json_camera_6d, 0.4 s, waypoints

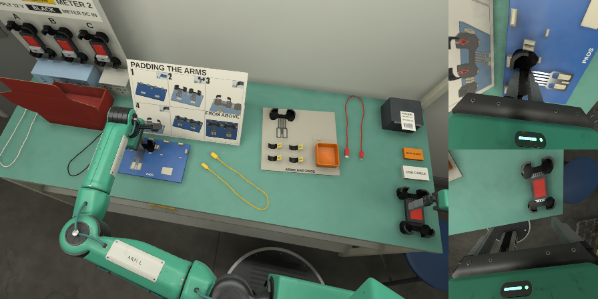R 602 176 777, 0 39 92, 98 19 -8, 110. L -325 -19 1065, 1 40 92, -17 90 -39, 17. Base. Camera 996, -1 -39 -92
{"right": {"position": [0.602, 0.176, 0.777], "rotation": [0.202, -0.902, 0.381, 0.979, 0.185, -0.079], "gripper": 0.110}, "left": {"position": [-0.325, -0.019, 1.065], "rotation": [0.985, 0.153, -0.081, -0.173, 0.904, -0.391], "gripper": 0.017}, "base": [0.000, 0.000, 0.000]}

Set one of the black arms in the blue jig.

{"right": {"position": [0.601, 0.175, 0.777], "rotation": [0.202, -0.902, 0.381, 0.979, 0.186, -0.077], "gripper": 0.110}, "left": {"position": [-0.325, -0.020, 1.063], "rotation": [0.985, 0.152, -0.083, -0.172, 0.904, -0.390], "gripper": 0.030}, "base": [0.000, 0.000, 0.000]}
